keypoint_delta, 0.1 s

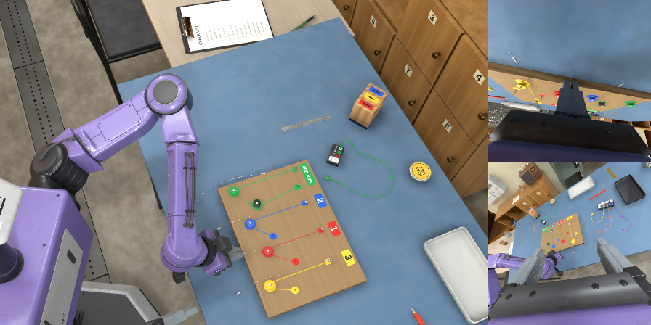R -55 900 163, 65 60 47, 33 34 -88, 94. L 8 1254 439, 56 80 23, -39 0 92, 2. Camera 2142, 2 87 49, 100 -2 0

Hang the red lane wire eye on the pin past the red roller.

R500500500500499499500500499 L523498462473502527478502541
